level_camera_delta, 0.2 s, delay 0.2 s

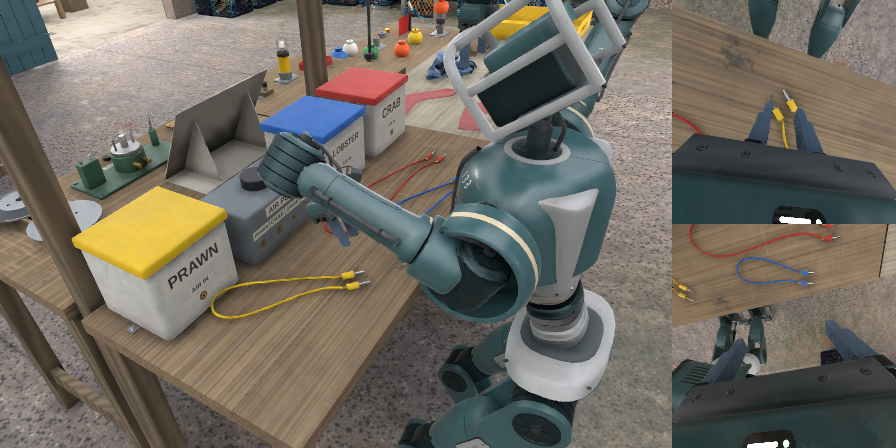R 303 392 1205, 0 100 0, 53 0 85, 110. L -18 685 902, 38 91 -19, -46 1 -89, 30. Base. Camera 816, -4 58 81, 100 7 0

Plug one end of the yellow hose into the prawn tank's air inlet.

L493564476500433500500 B500500500
